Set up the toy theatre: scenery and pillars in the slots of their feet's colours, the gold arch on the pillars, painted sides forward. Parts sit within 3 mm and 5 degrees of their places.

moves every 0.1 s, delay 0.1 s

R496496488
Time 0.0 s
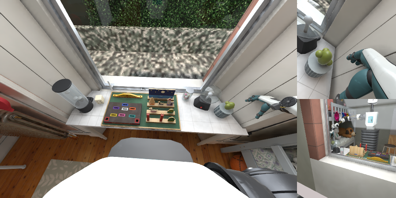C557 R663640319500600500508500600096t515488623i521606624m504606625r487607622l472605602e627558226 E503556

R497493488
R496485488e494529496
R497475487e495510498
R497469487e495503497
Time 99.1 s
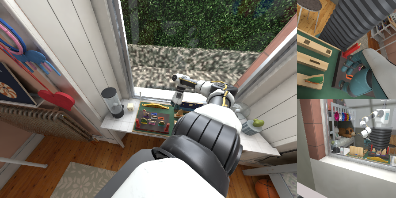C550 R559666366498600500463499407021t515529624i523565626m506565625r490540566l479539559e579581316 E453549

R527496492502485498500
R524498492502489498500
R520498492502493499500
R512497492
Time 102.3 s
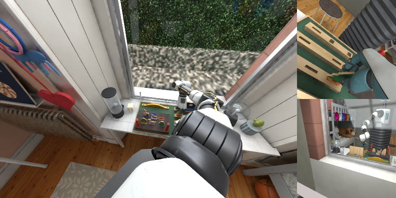C550 R570678365500600500483500401001t515538624i524554625m506554625r490541557l478541552e572594314 E453549

R499466498504510499500r499501499l500501499
R495470502505515499500
R491478506505518498500
R487486507505520498500
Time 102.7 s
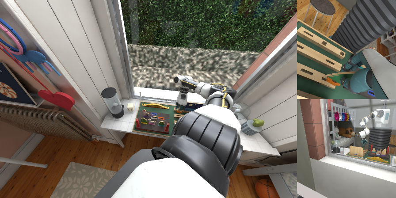C550 R567668368503600503466504406001t515538624i524554625m506554625r490542556l478542551e578582316 E453549

R484491507504520498500
R483493506505520498500
R483494505505520497500
R484495504504520497500
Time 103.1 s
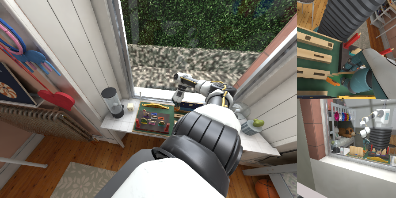C550 R560667373508600506442509419001t515538624i524554625m506554625r490542556l478542551e578581317 E453549

R483495504504520497500
R482495504504520497500
R482495504504519497500
R482495503504519497500
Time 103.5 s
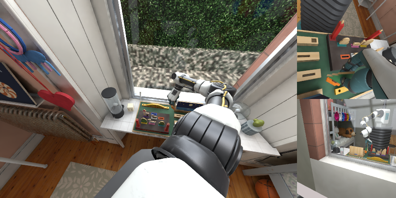C550 R553667376513599505425513436001t515538624i524554625m506554625r490542556l478542551e577582317 E453549

R481495502503520497500
R482494502503521496500
R481494502503520496500
R482494501503520496500
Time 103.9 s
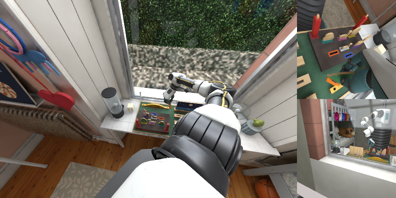C550 R544667379519598502411518458001t515538624i524554625m506554625r490542556l478542551e578582317 E453549

R481494501502520497500
R482494501501520497500
R481494500501520497500
R481494500501520496500
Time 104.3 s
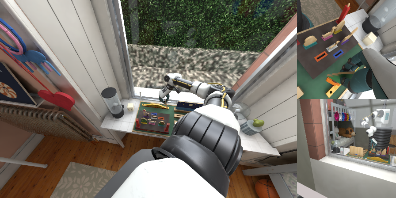C550 R535666380524597497404523484001t515538624i524554625m506554625r490542556l478542551e577584316 E453549

R481495500501521496500
R481495501501521496500
R481495500500521497500
R481495500499520497500
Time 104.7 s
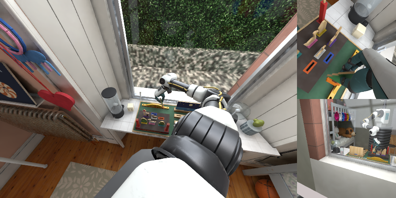C550 R526665382527596489405528511001t515538624i524554625m506554625r490542556l478542551e575589315 E453549

R481495500499520497500
R480496500499520497500
R480496500499520497500
R479496500499520497500
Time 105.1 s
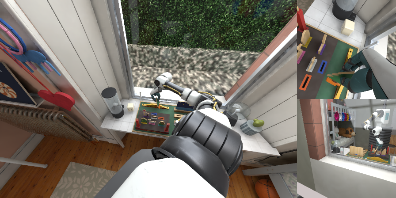C550 R518663382526594479412532535001t515538624i524554625m506554625r490542556l478542551e569597314 E453549

R480495500498520497500
R480496500498519497500
R479496500498517498500
R479496500499512499500
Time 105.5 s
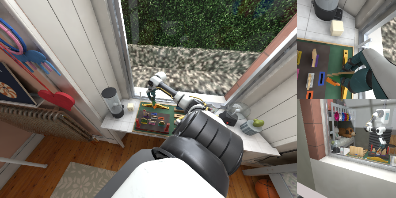C550 R508662383522592468427537558001t515538624i524554625m506554625r490542556l478542551e557608313 E453549

R481496500499508499500
R488498499
hold
R501499497501500500500i497490496r500501499
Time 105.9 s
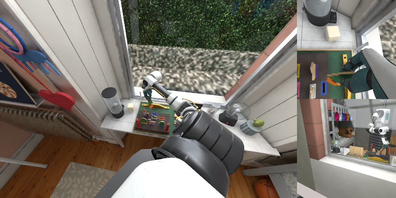C550 R502661383521592466432539562001t515538624i524554625m506554625r490542556l478542551e551611313 E453549

hold
R502499498
B500502495
B501507482
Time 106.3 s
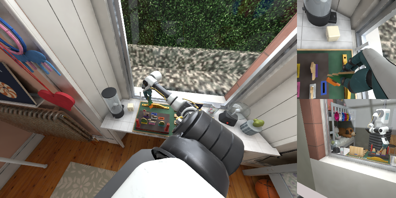C550 R502661383520592466432538562001t515538624i523554625m506554625r490543556l478542551e551611313 E453549

B502514464
B504519449
B504523439
B504525436
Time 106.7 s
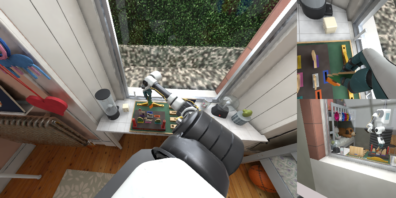C550 R502661383520592466432538562001t515538624i523554625m506554625r490543556l478542551e549611315 E453549

B504523442
Rt501516494 B503518452
B502511469
B501505486
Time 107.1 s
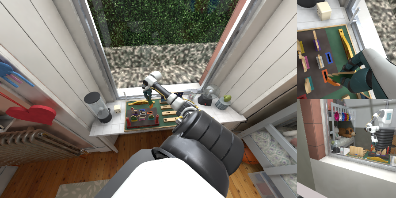C550 R503661384520592466432538562001t515538624i523554625m506554625r490543556l478542551e552611315 E453549

hold
hold
hold
hold
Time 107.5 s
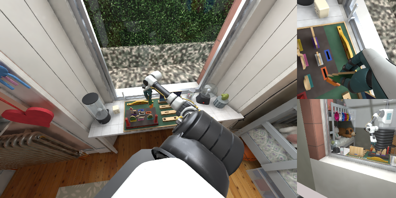C550 R503661384520592466432538562001t515538624i523554625m506554625r490543556l478542551e551611314 E453549

R500499496
hold
hold
hold
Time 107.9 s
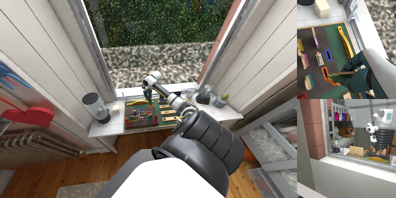C550 R503661384520592466432538562001t515538624i523554625m506554625r490543556l478542551e551611314 E453549

R501503498500503500500
R501506498499507499500
R501508498498511499500
R500509498498515499500
R501509499498517499500
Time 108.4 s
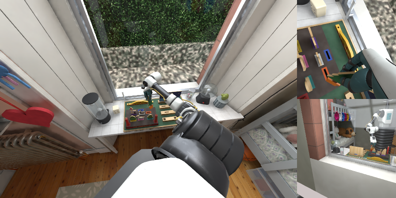C550 R502664384517591462439540568001t515538624i523554625m506554625r490543556l478542551e549613314 E453549

R501511499497518499500
R501510499497519499500
R501510499497519499500
R502510499497519499500
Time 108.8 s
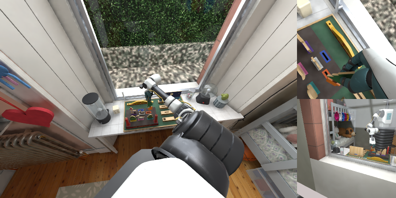C550 R502668384509589456456543579001t515538624i523554625m506554625r490543556l478542551e547614313 E453549

R502510499497518500500
R502510498497518500500
R501509498497516500500
R501508498498512500500
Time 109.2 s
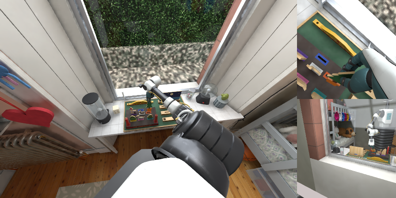C550 R502672385496587450480548585001t515538624i523554625m506554625r490543556l478542551e546616312 E453549

R500507498499508500500
R501504498499505500500
hold
R501499498
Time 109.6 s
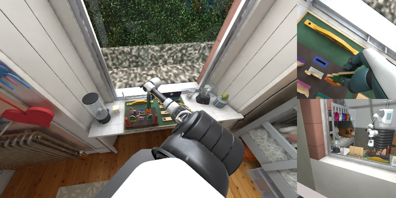C550 R502675385490585449489550586001t515538624i523554625m506554625r490543556l478542551e545616312 E453549

hold
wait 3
R501501498501500501500
R501503498502500502500
R501505499502500502500
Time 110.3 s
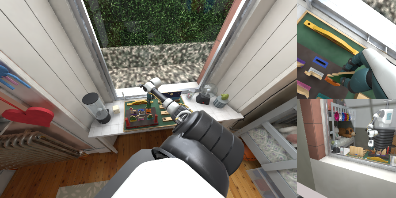C550 R502675385490586449488549586001t515538624i523554625m506554625r490543556l478542551e545616311 E453549

R500505500502500502500
R500504501
R500503501
R501502502
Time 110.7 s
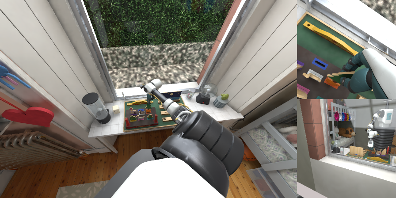C550 R502678386488586451487548587001t515538624i523554625m506554625r490543556l478542551e544616311 E453549

R502501501501500500500
R503500498504500500500
R503498494507501500500
R503497491508501501500
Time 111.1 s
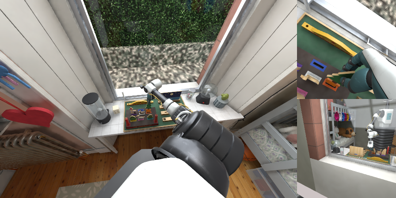C550 R502678387488588454487545588001t515538624i523554625m506554625r490543556l478542551e545616311 E453549

R503497491508500501500
R503497491508500501500
R503497491508501501500
R502497491508501501500
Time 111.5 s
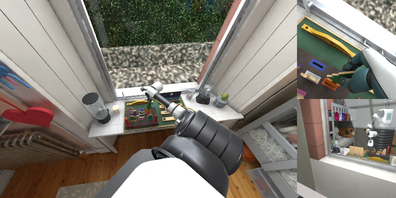C550 R503677385486592464487535593001t515538624i523554625m506554625r490543556l478542551e552617306 E453549

R502498491507500501500
R501499491507500501500t501515495i499489495
R502499491507500500500
R501500490508500500500
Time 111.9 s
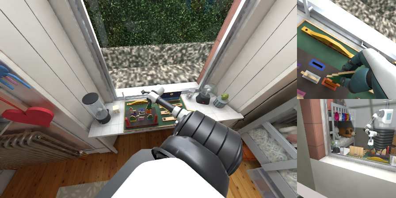C550 R504677382485595473487525596001t515538624i524553625m506554625r490543556l478542551e559617301 E453549

R501500490508500500500t501516494i497491496
R501500490507500501500
R501500491507500500500
R499501492506500498500
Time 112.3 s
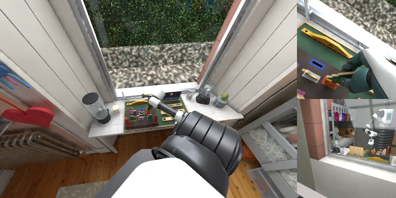C550 R504676380485597483487515598001t514537624i523553625m506554625r490543556l478542551e563618297 E453549

R496502492506500496500
R495502492506499496500
R495502491505499496500
R496503492505499496500
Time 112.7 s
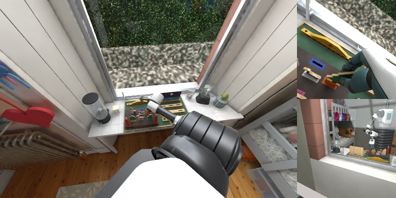C550 R503677378490599492487506599001t514537624i523553625m506554625r490543556l478542551e562622291 E453549

R496503492505500496500
R496504493505500497500
R496504494504500497500
R497505494504499497500
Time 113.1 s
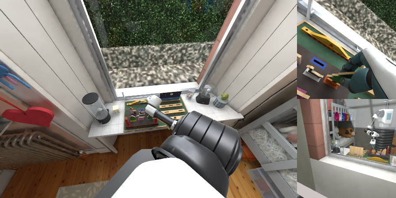C550 R501678376495600499488501599001t514537624i523553625m506553625r490543556l478542551e558626286 E453549

R497504494504499498500t502516495
R497504494
R498502497501500499500
R499501498
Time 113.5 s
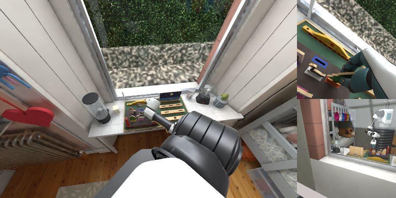C550 R501679375497600502487497599001t515537624i523553625m506553625r490543556l478542551e556627283 E453549

hold
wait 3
R499501498
hold
hold
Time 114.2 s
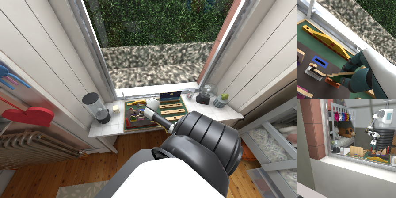C550 R501680375497600502487497599001t515537625i523553625m506553625r490543556l478542551e555628283 E453549

hold
Rt502511496i499494497m500495497
Rt500503499i500499499m500499499
Rt500498500i500501500m500502500
Rt500496500i500503500m500503500
Rt500494500i500507500m500507500r500500501l500500501
Rt500492500i500510500m500509500r500498504l500499504
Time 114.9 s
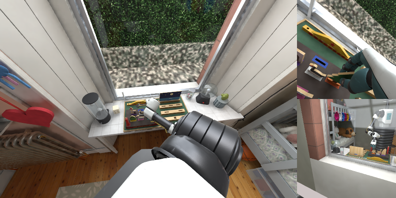C550 R501680375497600502487497599005t515535625i524555625m506555625r490543556l478542551e555628283 E453549

Rt500495500i500507501r500499504l500499503
Rt500498500r500498506l501498505
Rl500500503
Rr500500504l500500503
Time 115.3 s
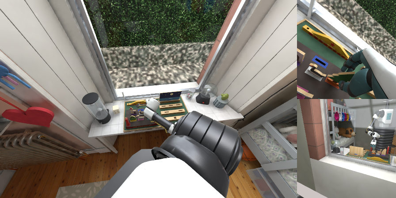C550 R501680375497600502487497599021t515528625i524564626m506564625r490541561l478540556e555628283 E453549

R502499498r500500502l500500502
R507493499r500500502
R516487501i500501500r500500502
R529482506l501500501
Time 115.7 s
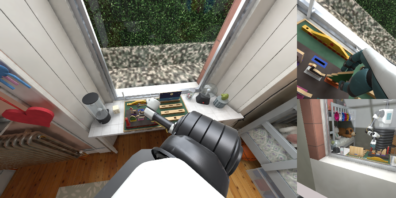C550 R503678375497600502487497599021t515529625i524564626m506564625r490540565l478540558e560625285 E453549

R539481511r500500501
R544480518
R542481525499501499500l500499501
R538481532
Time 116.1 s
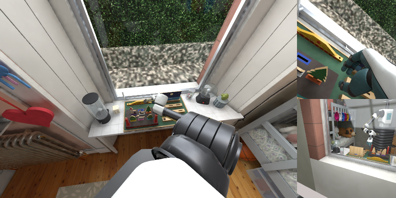C550 R517670381497600502487498599021t515529625i524565626m506564625r490540566l479540559e579606297 E453549

R535481538
R533483540500500498500
R534485540
R538488537500501498500
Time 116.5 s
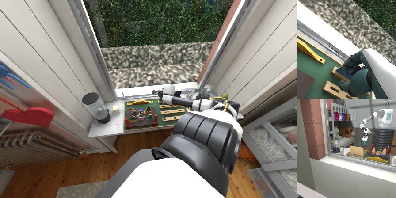C550 R529665395498600501488499599021t515529625i524565626m506564625r490540566l478539560e583592306 E453549

R542492531500501499500
R546497524
R543500515
R535502506501501499500
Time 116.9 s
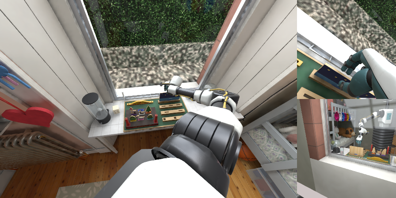C550 R547663410499600500488500599021t515529625i524565626m506564625r490540566l478539560e581586312 E453549

R525500501
R514498497
hold
hold
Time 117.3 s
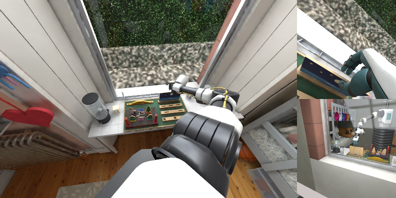C550 R554665413499600500488500599021t515529625i524565626m506564625r490540566l478539560e581586313 E453549

hold
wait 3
R503494494
hold
hold
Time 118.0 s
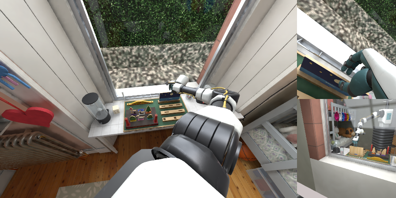C550 R554664413500600500488500599021t515529625i524565626m506564625r490540566l478539560e581586313 E453549

hold
R504503494t500506500i500494500m500496501
R504511494
R502519494t500506500i500494500m500495500
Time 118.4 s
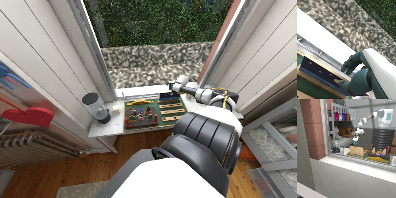C550 R555666413500600500489500599016t515531625i524562626m506563626r490540566l478539560e581587312 E453549

R501522495t500505500i500493500m500494500
R500519495t500505500i500494500m500494500
R501514495t500505500i500493500m500494500
R502505495t500501499i500498499m500494499
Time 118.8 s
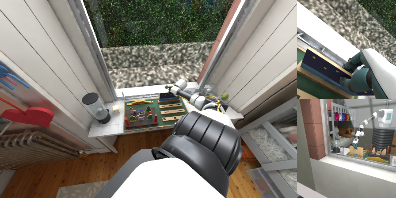C550 R555675413500600500489500599004t515537625i524555626m506556626r490540566l478539560e575598310 E453549

Rt501508497i499495498m500497498r500500499l501500499
Rt502515494i498492496m500495496r500500497l501500497
Rt503523492i498492496m500494496
R502497495i498493496r500500497l501500497
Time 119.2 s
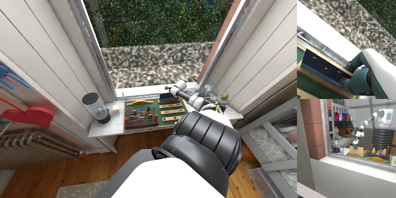C550 R555677413500600500489500599001t514536625i524551626m506553624r490540563l479539557e573600310 E453549

R502492495r500500497l501501497
R503484495t503520492i497491495
R497477494m499492496r500500497l500500498
R485476491t503518493l500500498
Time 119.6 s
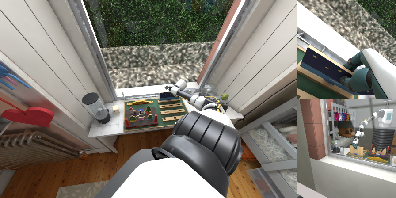C550 R554673412500600500489500599001t515539624i524554626m507555625r490540560l479540554e576596310 E453549

R472479488498500499500r500501497l500500498
R461482486493501500500
R453486486488501502500r500501498l500501498
R449490485485501502500
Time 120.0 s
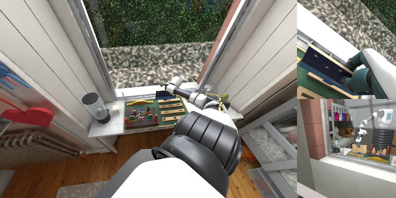C550 R542667409500600494489506599001t515539624i524554626m507555625r490541558l479540552e576595311 E453549

R449493485484501502500
R449495485483501503500r499501499l500501499
R450497485483500503500
R450501484483500503500
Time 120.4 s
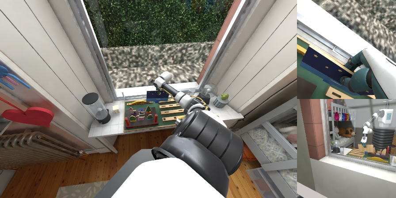C550 R521665404495596471489528595001t515539624i524554626m507555625r490542556l478541551e560606315 E453549

R450504483484501502500
R450508483485501502500
R451509483489500501500
R454509484
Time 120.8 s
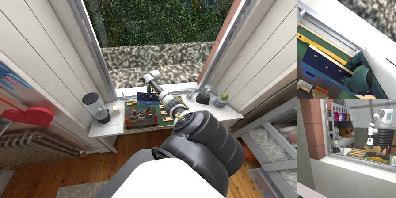C550 R500667398492587451488548587001t515539624i524554626m507555625r490542556l478542551e536611319 E453549

R462507486
R472505489
R485503492
hold
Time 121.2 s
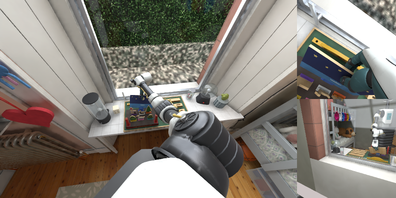C550 R486670394492586449488550586001t515539624i524554626m507555625r490542556l478542551e522612318 E453549

R500499497
hold
hold
hold
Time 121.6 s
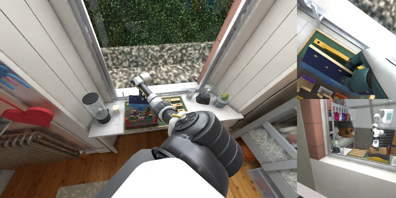C550 R484671394492586449488550586001t515539624i524554626m507555625r490542556l478542551e520613318 E453549

R502501497500501499500
R502504497
R502505497500501498500
R502504498
R501503499
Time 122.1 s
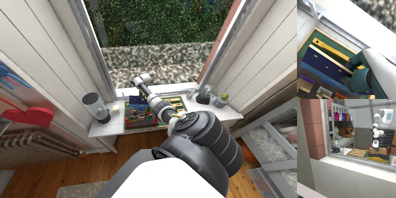C550 R485673394493586449490550586001t515539624i524554626m507555625r490542556l478542551e519612318 E453549

R501502499
R501502499
R502501500
R503499498502500500500
